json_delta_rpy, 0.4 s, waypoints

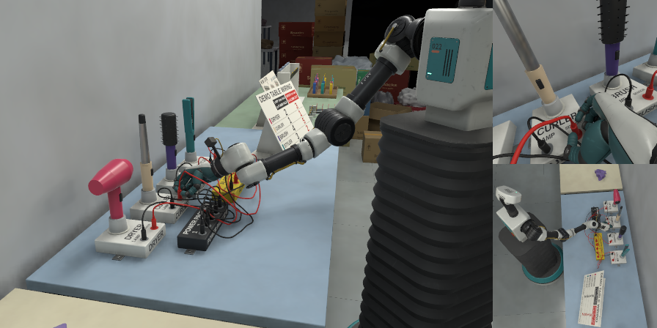R 672 -387 851, 73 15 -67, 19 -98 -1, 11, tips 17 29 106, 17 65 108, 7 43 75, -10 40 66, -21 39 60. Base. Camera 1016 750 1379, -43 -84 -34, -89 45 0

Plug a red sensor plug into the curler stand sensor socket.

{"arm": {"position": {"x": 0.3, "y": 0.9, "z": -0.2}, "grip": 0.02, "thumb": {"thumb_x": 0.0, "thumb_y": 5.3, "thumb_z": -0.1}, "index": {"index_x": 0.7, "index_y": -5.7, "index_z": 0.0}, "middle": {"middle_x": -1.0, "middle_y": 0.0, "middle_z": 0.0}, "ring": {"ring_x": 0.0, "ring_y": -0.5, "ring_z": 0.3}, "little": {"little_x": 0.0, "little_y": -1.0, "little_z": 0.0}}, "base": {"forward": -0.2, "left": 0.1, "turn_left": 0.0}}
